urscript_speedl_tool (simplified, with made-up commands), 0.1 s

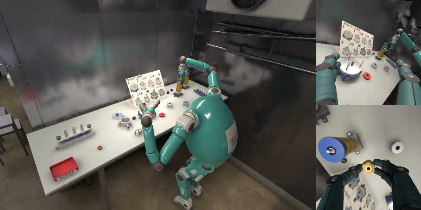R 258 763 1664, -1 100 0, 37 1 -93, 22, tips 0 -20 145, 12 19 146, -12 19 147. L -32 722 1149, 5 7 100, 91 -41 -2, 126, tips 0 75 145, 12 -74 147, -12 -74 147. Base. Camera 960, 2 53 85, 100 -4 0

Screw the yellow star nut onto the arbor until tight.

right: speedl(in_tool([0.075, -0.108, -0.119, 0.03, 0.01, -0.96]), a=5)
right: rq_move(241)
right: set_thumb([0.000, 0.000, 0.000])
right: set_index([0.000, 0.000, 0.000])
right: set_middle([0.000, 0.000, 0.000])
left: speedl(in_tool([0.000, 0.000, 0.000, 0.00, 0.00, 0.00]), a=5)
left: rq_move(0)
left: set_thumb([0.000, 0.000, 0.000])
left: set_index([0.000, 0.000, 0.000])
left: set_middle([0.000, 0.000, 0.000])
set_base([0.000, 0.000, 0.00])
